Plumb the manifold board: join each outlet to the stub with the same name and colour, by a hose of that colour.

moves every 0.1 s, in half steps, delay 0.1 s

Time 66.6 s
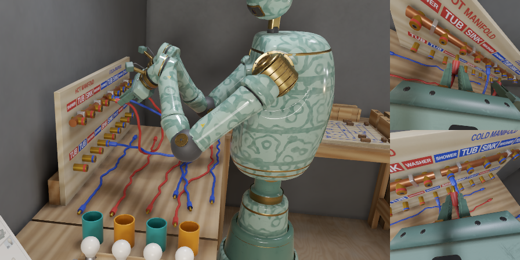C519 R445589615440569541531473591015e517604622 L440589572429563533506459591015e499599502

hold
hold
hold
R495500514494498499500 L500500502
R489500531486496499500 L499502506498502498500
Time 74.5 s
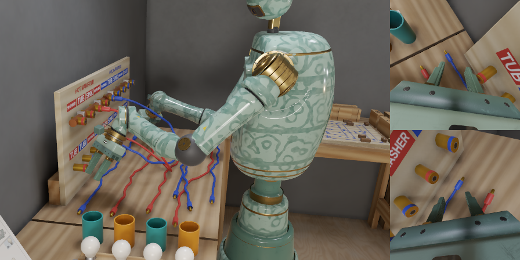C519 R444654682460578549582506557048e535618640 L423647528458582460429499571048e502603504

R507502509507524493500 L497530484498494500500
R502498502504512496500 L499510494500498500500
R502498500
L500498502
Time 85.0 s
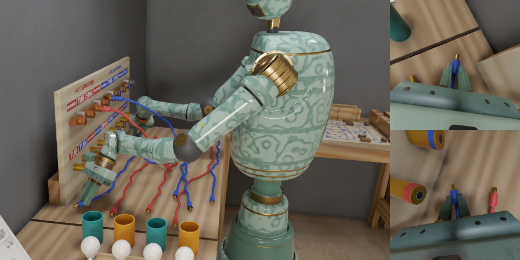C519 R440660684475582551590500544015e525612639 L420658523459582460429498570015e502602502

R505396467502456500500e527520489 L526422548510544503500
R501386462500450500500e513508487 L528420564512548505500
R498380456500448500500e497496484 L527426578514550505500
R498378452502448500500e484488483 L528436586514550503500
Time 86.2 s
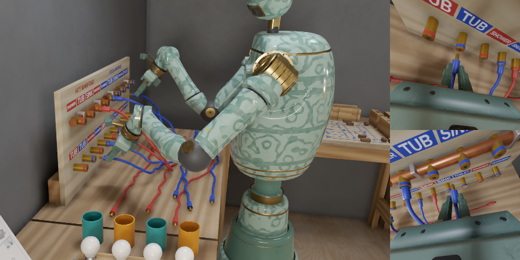C519 R442602647442581508514500599015e521608625 L431640564445579527510474596015e506603492

R482500480
R489502493
R496502498 L502500500
hold
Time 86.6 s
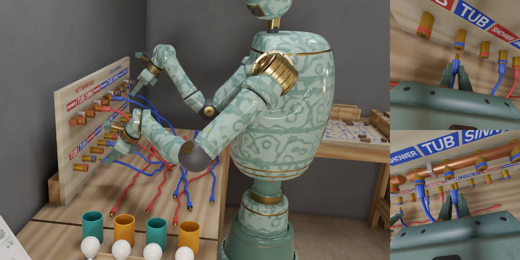C519 R439602643443582506511500599015e520607625 L430642565445579527510474596015e506603493

hold
hold
R500498500 L498498500
R496498498 L496496500
R492496497500500502500 L492496501500500502500
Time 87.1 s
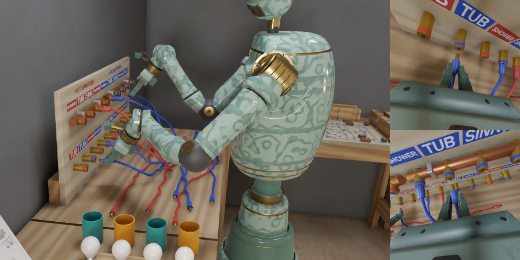C519 R439602643443582506511500599015e520607625 L430642565445579527510474596015e506603493

R490496497 L490496501
R488498497 L488498501500500502500
R484498499 L486500501
R484500501 L484502501
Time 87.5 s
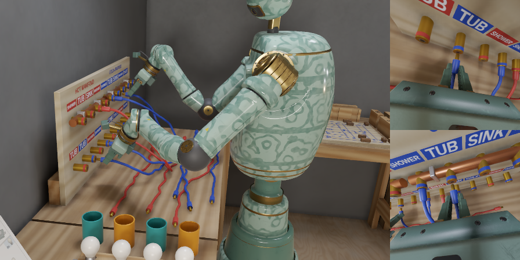C519 R436602642442581506511500599015e519607626 L428641565444578527510474596015e505602494

R484502501498498502500 L482500502
R484502501 L480500500
R480500502 L478500502
R476500502500500500500 L474502500
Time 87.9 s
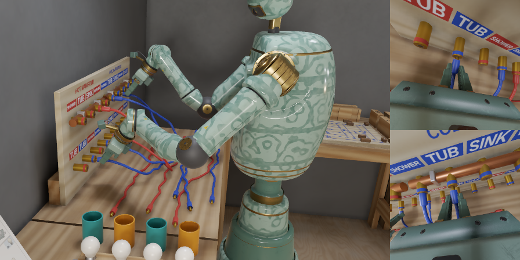C519 R433602643442581505510501599015e517605629 L424641565444578527510474596015e503601496

R472500503 L470502501
R468502505 L464502499
R464502505 L462504499
R464502505 L464504499
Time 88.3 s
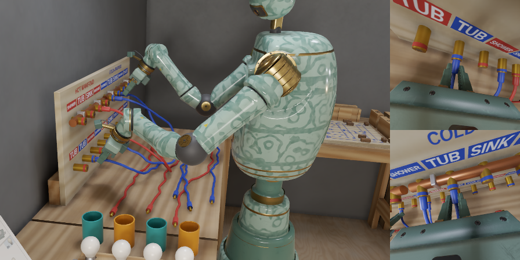C519 R431602643443582505510500600015e515603630 L423641565445579527510474596015e501600498

L466504499
R476504504 L478504498
R486504501 L490502499
R496502500 L498502498
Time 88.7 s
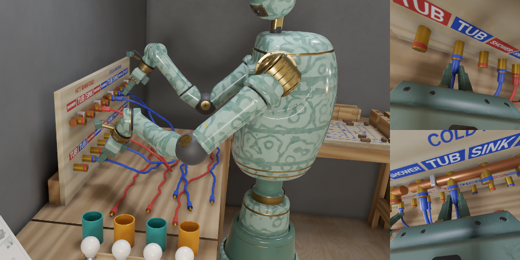C519 R431602643444583505509500600015e515603630 L423641565445579527510474596015e502601497

R504502500 L504502500e505500489
R506502497 L504500500
hold
hold
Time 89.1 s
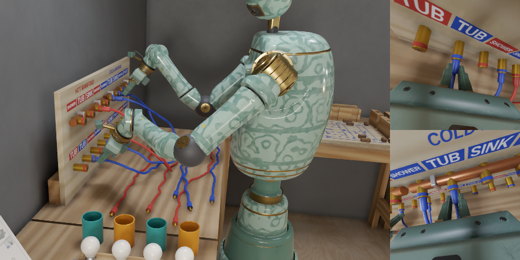C519 R431602643441581506510500599015e517605629 L423641565444578527510474596015e502601496

hold
R502500500500500500517 L504500500500500500517
R502498500
R506492499 L508492497
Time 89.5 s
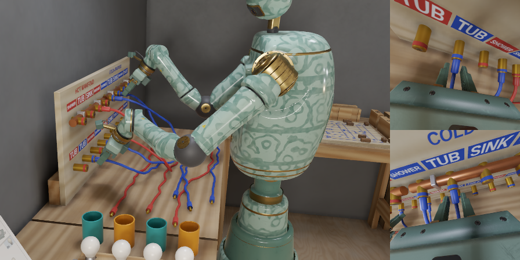C519 R431602643441581506510500599032e517605629 L424642565444578527510474596032e502601496

R510482501 L511482493
R519468508500504500500 L519470488
R528456520498510500500 L525462484500500502503
R534456541498522498500e485482485 L526462478
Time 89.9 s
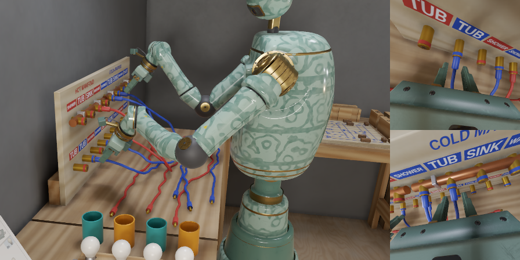C519 R435596645441581507513501599032e516603626 L427636563443578527510474596035e504600492

R532462565498532498500 L526466474
R528486586498542498500 L521474470
R523512598498550498500 L519480468
R521540600498552496500 L519486466498498498500
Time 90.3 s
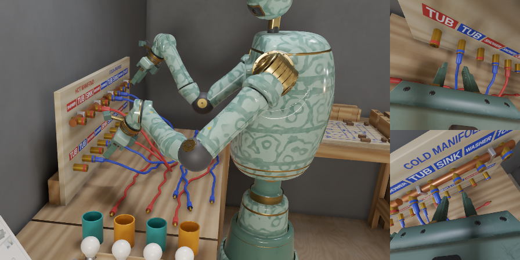C519 R440592658445581519536502593032e513601626 L431631557443578527510474596035e505599486

R519558599496552496500e519526551 L517486464498496498500
R519568597496552498500e525528554 L511492463498488498500
R521572597498554498500e524524548 L504500459498476496500
R520572591498552498500e522516540 L500506456495464492500
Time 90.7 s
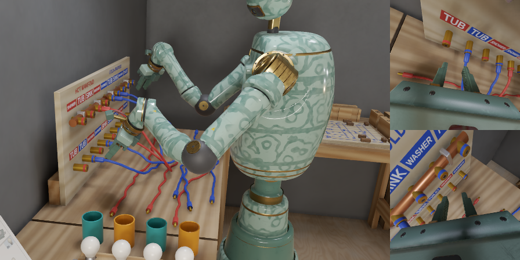C519 R445607682460584538572503569032e518606638 L434629549442579521501475597035e508598480

R521576580496552498500e517514535 L498512454495456490500
R525582556496552498500e518514518 L500516456493450493500
R531588529496552498500e520516498 L507522461493448493500
R534594499498552498500e520518478 L511526465493448491500
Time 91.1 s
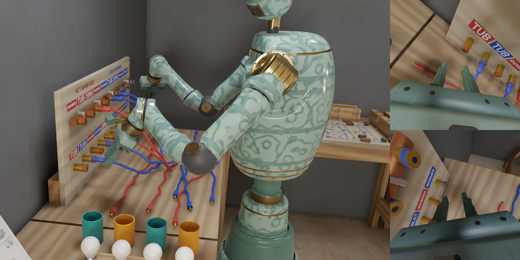C519 R450624694479585548593503537032e522609642 L434633540444583498467480592035e508601484

R538602476498552498500e521520466 L515532468493448491500
R539602466496550498500e519518464 L520534472493448491500
R537598465496546498500 L522534474493448493500
R531582469498536498500 L522534476493450493500
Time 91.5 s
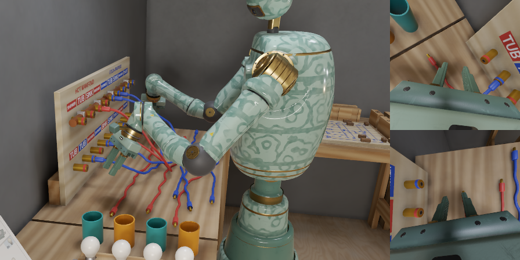C519 R458645688498586551600501502032e525612635 L438640533456586475434488574035e509606493

R524562476498526498500 L522534476493450491500e502518548
R513536485498514500500 L522534476493448491500
R505516493 L522532476493450493500
R502504498 L522530480493456493500
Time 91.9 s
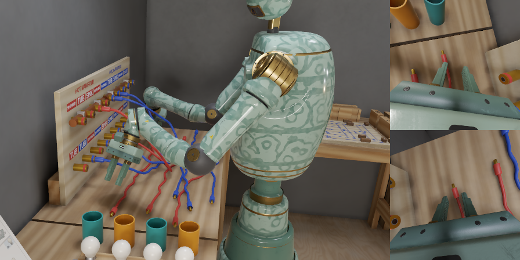C519 R462654685505586550599501489032e527613633 L442647528474587458411496545035e510610503

L520528482495462494500e514516549
L517522486498474496500e516514539
L511516491498486498500e512510523
L505506493e505506514
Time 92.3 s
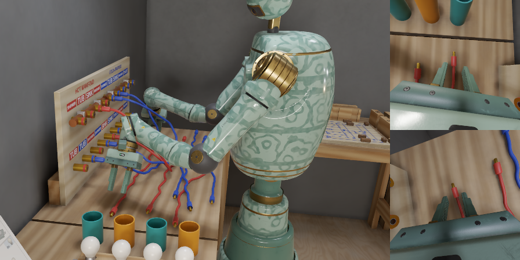C519 R462654685505586550599501489032e527613633 L445652525487587452404500527035e512612511

Le505506510
L500498500500500500500
hold
hold
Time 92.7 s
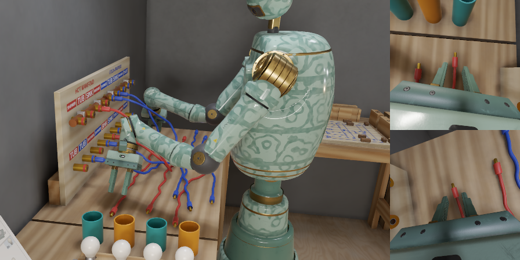C519 R462654685505586550599501490032e527613633 L445652525487586451403500526035e513613513

hold
R500510504500494498500 L500510496
R501522508500486498500 L497522492
R501536512500484498500 L497536488e503502492
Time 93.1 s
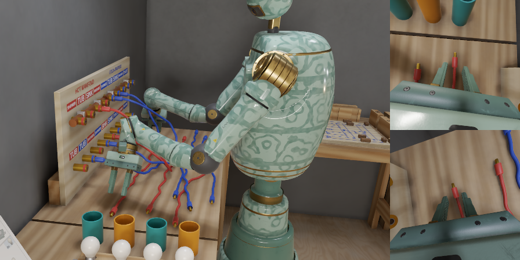C519 R462656685504586550600500492032e527613633 L445654524487586451403500526035e513613512

R501544516500488500500 L495544486e503502490
R501544514500492500500 L497544486e501500486
R499534512 L497534486e499496486
R501524510 L497526488502502500500
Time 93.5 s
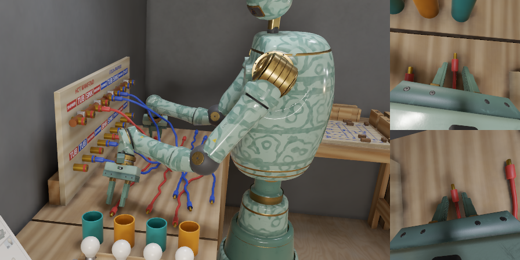C519 R462665688501587550600499500032e530616639 L444663521487586451403500526035e513613509

R501516508 L497518492
R500510504 L500510496
hold
R500500500
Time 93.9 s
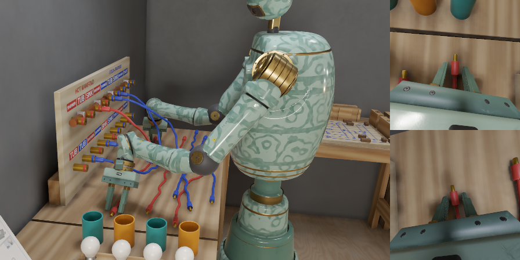C519 R462668689500587550600499500032e530615640 L444666520487587452404500527035e512612508

R500500500500500500468 L502500500500500500465
hold
hold
hold
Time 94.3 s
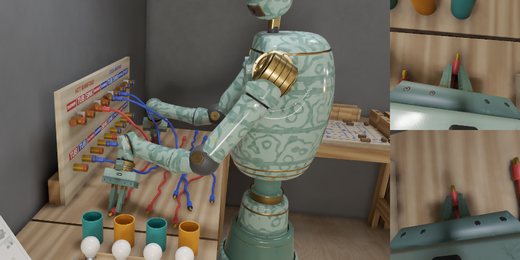C519 R462668689500587550600499500015e530615640 L444666520487587452404500527015e512612508

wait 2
R504488500 L502490500
R508474499 L506478499
R512456499 L510458497500500502500
R518442498500500502500 L516446499
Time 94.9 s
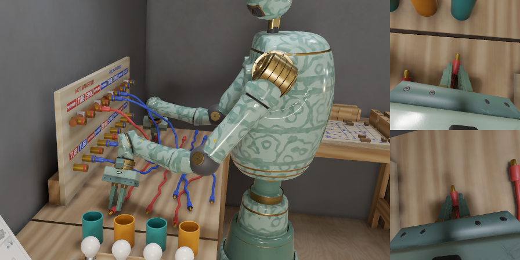C519 R463664689500587550600500500015e531616638 L445663520487587452404500527015e514614508

R530434497500498504500e524514480 L528440497500502504500e535524513
R548436496501496506500 L544442496501504506500e560536523
R572450493501492508500 L572452493499508508500e589546528
R596464491503490510500 L594466491499508510500e615548526
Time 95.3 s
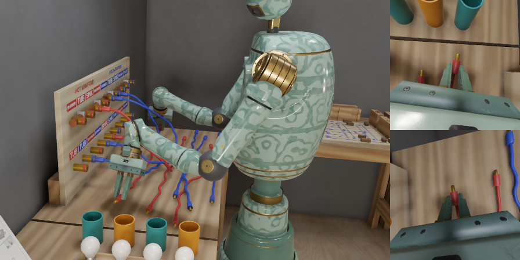C519 R470651689495587550600504503015e539620633 L451651520482587454405496529015e526621511

R614476490503490510500e612538476 L613476488499508512500e632542516
R621482487501490512500e630532494 L621482487501508512500e639530499
R623484487501490510500e643522509 L625484489501510510500e636516476
R621484483501492510500e644508511 L622484491499514508500e626500452
